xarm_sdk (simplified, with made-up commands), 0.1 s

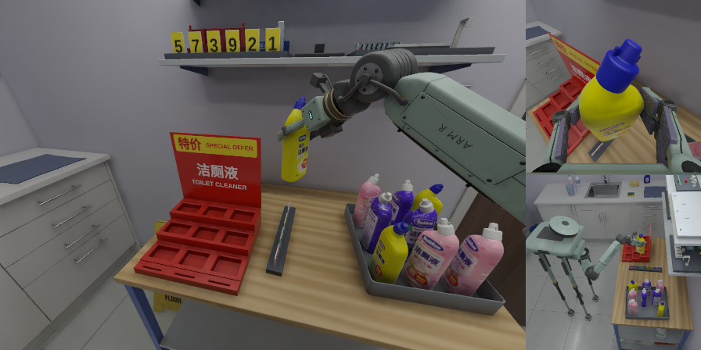R 753 145 414, 53 63 -57, 76 -64 0, 81. Base. Camera 241 34 557, 83 33 -46, 37 -93 0
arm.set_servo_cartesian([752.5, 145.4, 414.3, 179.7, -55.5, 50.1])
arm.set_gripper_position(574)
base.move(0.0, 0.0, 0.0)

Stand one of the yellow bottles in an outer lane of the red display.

arm.set_servo_cartesian([749.2, 148.6, 410.1, 179.7, -55.5, 49.4])
arm.set_gripper_position(466)
